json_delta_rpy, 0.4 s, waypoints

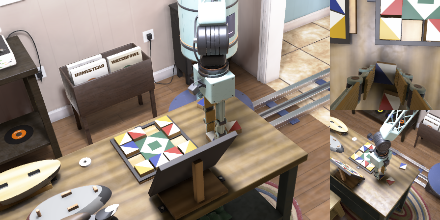R 716 -462 48, 1 0 -100, -99 12 -1, 47. Camera 1565 -1041 944, -71 34 -61, 49 87 -9

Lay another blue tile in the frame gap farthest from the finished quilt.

{"arm": {"position": {"x": -22.3, "y": -20.9, "z": 37.3}, "rotation": {"roll": 0.2, "pitch": 0.3, "yaw": 1.0}, "grip": 0.23}}
